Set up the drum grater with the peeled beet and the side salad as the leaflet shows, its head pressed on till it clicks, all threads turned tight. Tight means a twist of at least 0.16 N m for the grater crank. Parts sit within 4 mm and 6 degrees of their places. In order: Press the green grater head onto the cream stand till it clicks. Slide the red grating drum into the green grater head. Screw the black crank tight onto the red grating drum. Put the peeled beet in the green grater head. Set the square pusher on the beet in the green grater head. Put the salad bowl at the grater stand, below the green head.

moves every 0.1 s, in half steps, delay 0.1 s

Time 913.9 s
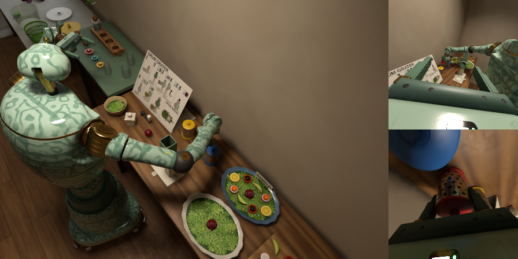C553 R527801460491596527405500469068e497736384 L381708515588500453454511412100e288759515

R498418489505510511500 L513502506536502478500
R487406492509518521500 L513502506538502477500
R472402494512526528500 L513500506536502478500
R455400497514534539500 L512500507536500478500
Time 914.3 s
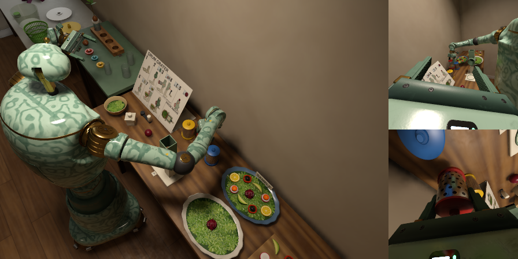C553 R526783458485593533403491479068e498730379 L385708517588499452457542420100e296763516

R441398501517540547500 L512502507535500477500
R428404507514542553500 L513502508537502476500
R418412511513540559500 L514500507538502477500
R412420520511536560500 L516500509538500477500
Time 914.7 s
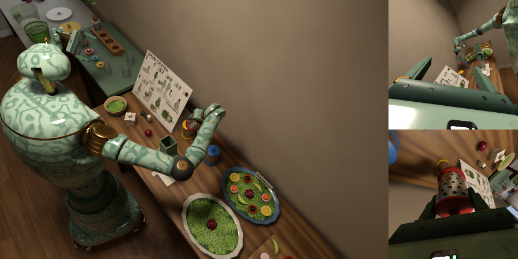C553 R512762459467580550409459505068e497725370 L388709518587497450466569436100e306768517

R408426525508534562500 L515500512535500477500
R404430533504532564500 L515502512535500477500
R401434539503528565500 L517500511535500477500
R396436546501524567500 L519500511537500476500e553510496
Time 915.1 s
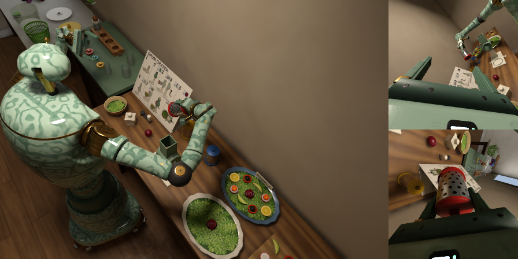C553 R492746466450558564440423522068e495724364 L391709521586495449480589458100e315770517

R396438550500520565500 L519500511537500476500e554510495
R398442556499514560500 L520500508532498476500
R399444561499510556500 L519498507529498478500
R400446562498508552500e508530552 L517498503525498483500
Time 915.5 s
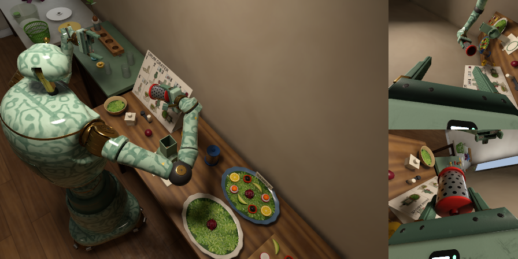C553 R473735476439536571478407528068e495728367 L395709522585493448496598480100e326772516

R404448562498506544500 L513498501518500488500
R405448563499502527500 L509500499512500492500
R406450565499500513500 L506500498507500496500
R405446566 L503498498
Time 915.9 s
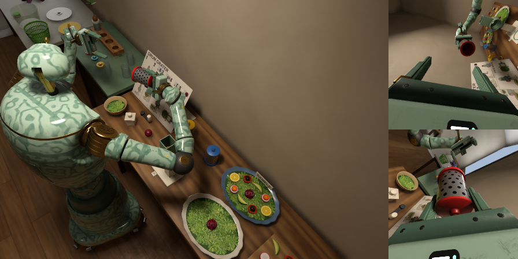C553 R450723491434517573509405531068e498733381 L399709523584492447506600495100e332772515

R408444564
R414446555
R425448546
R445460529 L499500498
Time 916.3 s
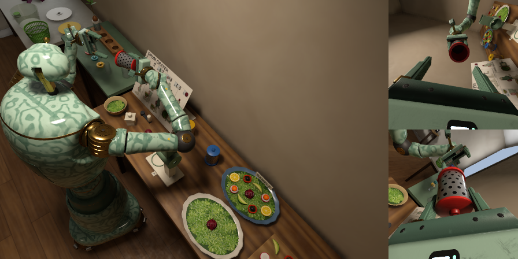C553 R431712505434517573510405531068e499727402 L399709523584492447507600496100e332772515

R467474515
R484486506
hold
hold
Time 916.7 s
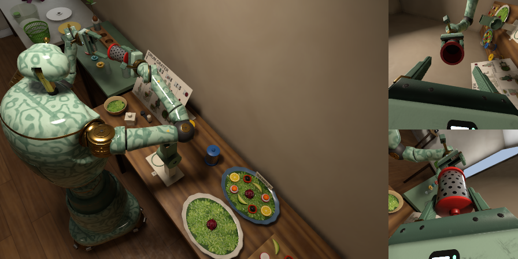C553 R425707508435517574510405530068e498722411 L399709523584492447507600496100e332772515

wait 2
L512496489500498500500
L530494480
L543490471
L550490467501498502500
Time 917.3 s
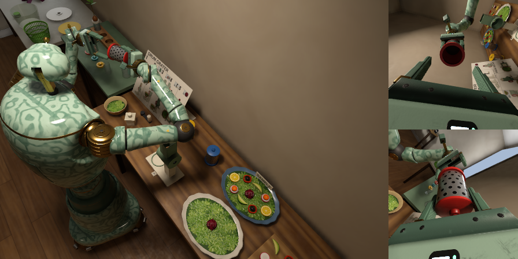C553 R425707508434517574510405530068e498722411 L401708521585492447507600496100e335772515

L547492469
L538494474e539502486
L525496483
L515496490
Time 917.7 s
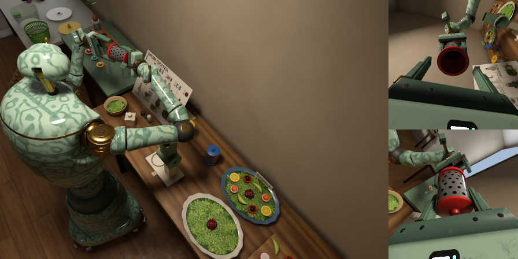C553 R425707508434517574510405530068e498722411 L412707514585493448506600496100e343772512

hold
hold
L499500498
L499500498500500500462
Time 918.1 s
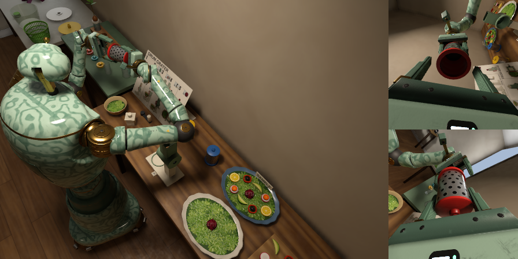C553 R425707508434517574510405530068e498722411 L414706513585493448506600497100e345772512

hold
hold
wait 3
R499498498500500500528
hold
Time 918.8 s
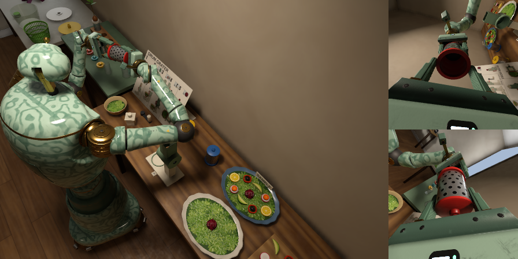C553 R425707508434517574510405530068e498722411 L415706513585493448506600497077e345772512

hold
hold
R506498491
R521494477
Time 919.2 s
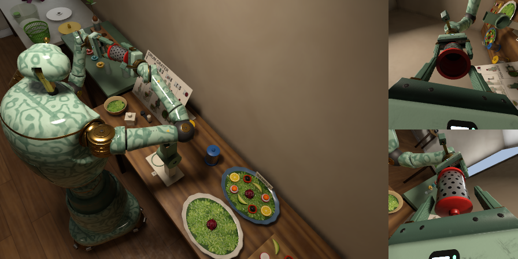C553 R425707508434517574510405530096e498722411 L414706513585493448506600497077e345772512

R543490452
R565484428
R572500428488506501460 L499498498
R565534447468516502460 L494500502
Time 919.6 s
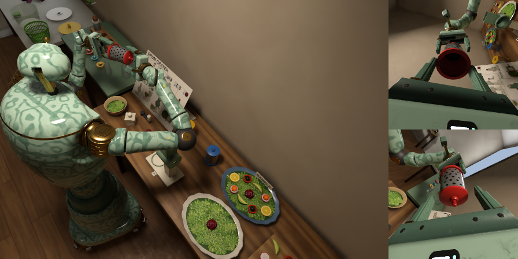C553 R434705498435517574510405530096e500723398 L414706513585493448506600497077e345772512

R550568471450526504472 L486500507
R538598492441532506500 L480500513
R528616503438536505500 L482500512
R522624507437538506500 L488500508
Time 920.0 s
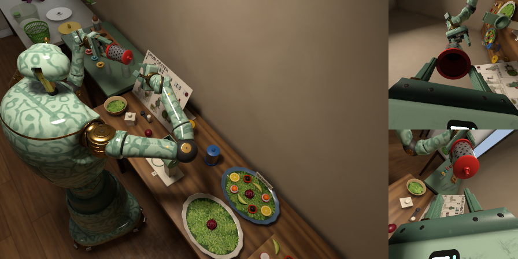C553 R446719491447539575521420557050e501718386 L412707514585493448506600497077e343772513

R514624507437538503500 L494500502
R511626505438538501500
R508630504438540498500 L497498499
R507630503439540495500e488502587
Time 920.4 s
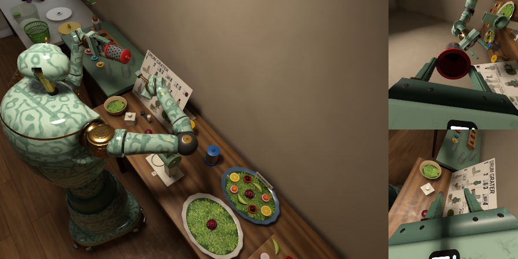C553 R450747492466571561544454577050e501718395 L410707515585493448506600497077e341772513

R506630501438538491500e482502596
R504628499441536487500e472508603
R504624499443534483500e465514603
R505614497451530480500e458518595
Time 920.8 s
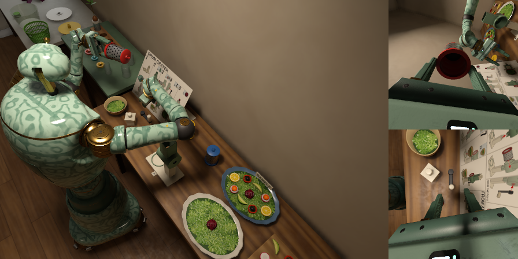C553 R451775492484594530565487575050e497720415 L410707515585493448506600497077e341772513

R505592497462522482500
R505560497475514488500
R502530496488508493500
R501510497496502498500
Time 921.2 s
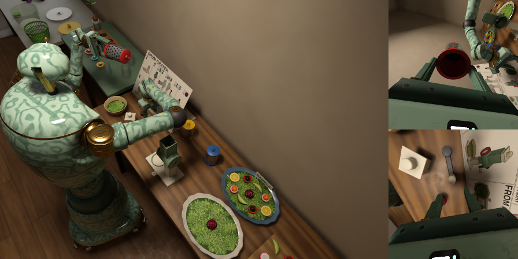C553 R452796492499600502576500564050e489724431 L410707516585493448506600497077e341772513

hold
hold
B500501500
B502509500
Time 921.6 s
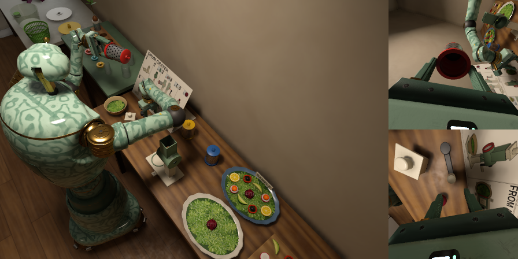C553 R452797492500600500577500564050e488724432 L410707515585493448506600497077e341772513

B506523499
B510538499
R493500507499500498500 B512546499
B512545499
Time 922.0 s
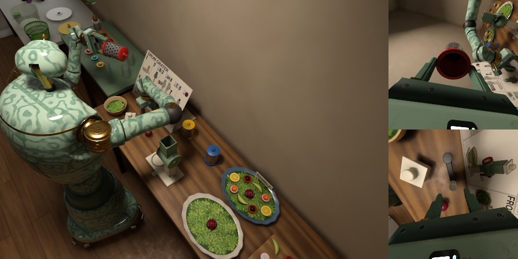C553 R447797498500600501577500564050e483724439 L405707522585494448506600497077e335772521

B510537499
B506524499
R504498495
hold
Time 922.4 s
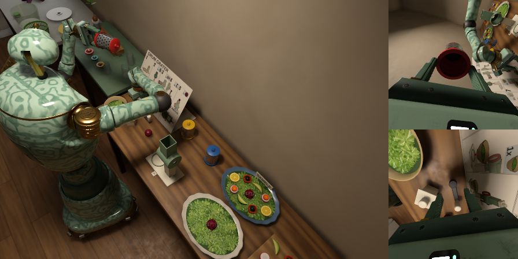C553 R437797512500600500577500563050e472724452 L394707536585493447506600496077e325772534

hold
hold
hold
hold
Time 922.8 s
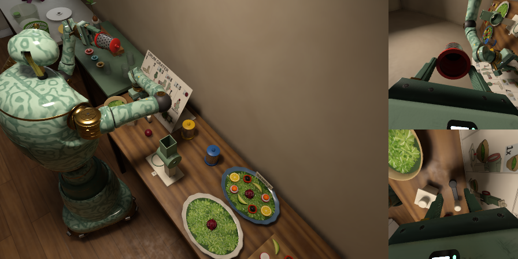C553 R437797512500600500577500563050e472724452 L395707536585493447506600497077e325772534

hold
hold
hold
R499520498
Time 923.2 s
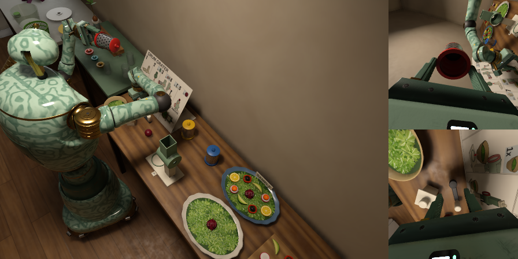C553 R436797512500600500577500563050e472724452 L394707536585493447506600497077e325772534

R499544496
R501564494500502500500
R501572494
R501568497
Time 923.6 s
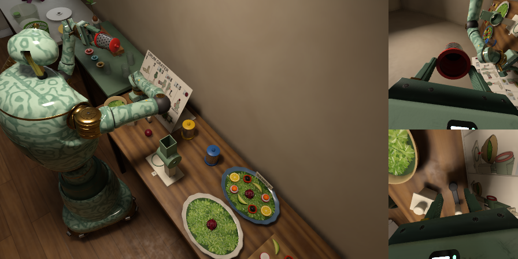C553 R437806511500600500578500563050e471729452 L394707536585493447506600497077e325772534

R499556498
R499538498
R500522500
hold
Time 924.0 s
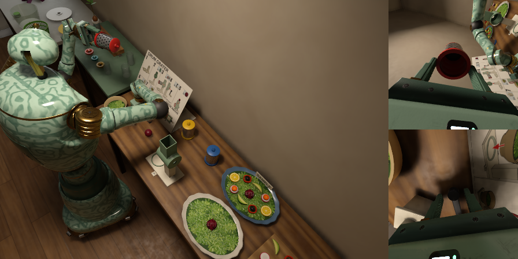C553 R437818511500600500578500563050e469737452 L394707536585493447506600497077e325772534

R499502498
R499498498500500500463
hold
hold
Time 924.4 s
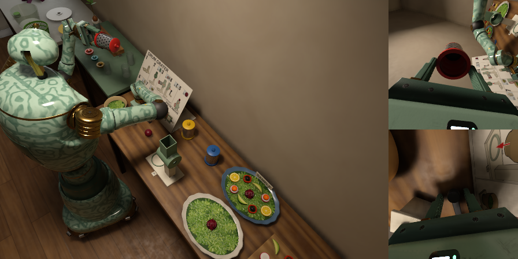C553 R437820511500600500578500563036e468738452 L394707536585493447506600497077e325772534

hold
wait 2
R500492500
R500478500
R499454498
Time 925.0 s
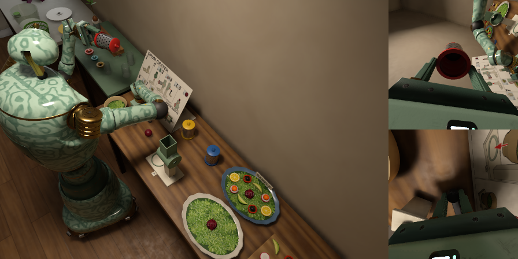C553 R437819511500600500578500563027e468737452 L394707536585493447506600497077e325772534

R501432497
R502416496
R502406496
R503400493
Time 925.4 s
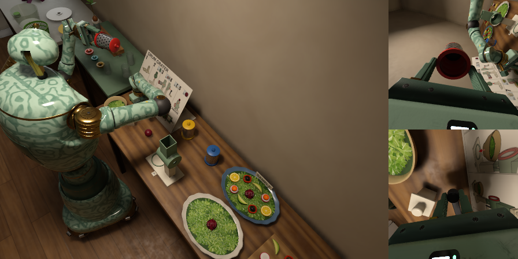C553 R437803511500600500578500563027e471730451 L394707536585493447506600497077e325772534

R505398489e515434490
R508398487
R510398486
R512398482
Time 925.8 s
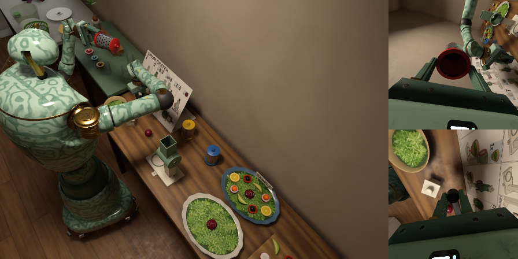C553 R438780509500600500578500563027e475716448 L394707536585493447506600497077e325772534

R514398481
R514398481
R514398481
R514400478
